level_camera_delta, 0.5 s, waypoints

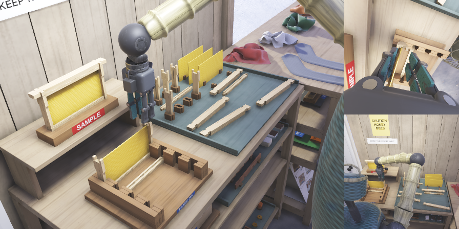R -121 557 870, -1 100 0, 80 1 -60, 32. Base. Camera 1614, -3 55 84, 100 5 0

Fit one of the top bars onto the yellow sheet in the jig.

R627521649500500499500 B500500500
